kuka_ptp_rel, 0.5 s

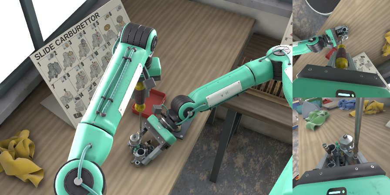R joints 73 52 -92 113 -80 21 -28, 561 -60 20, 26 85 -47, 96 -29 -1, 75. L joints 104 2 -78 73 99 -103 -151, 583 -102 260, 3 -3 -100, 71 70 0, 31. Torso joints 504. Base. Camera 139 433 1053, 40 -51 -76, -79 -61 -1

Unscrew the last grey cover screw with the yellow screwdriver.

R: GRIP(65.4)
L: PTP_REL {A1 -0.24, A2 -0.34, A3 0.17, A4 -0.03, A5 -0.22, A6 -0.03, A7 -2.35}
L: GRIP(0.0)
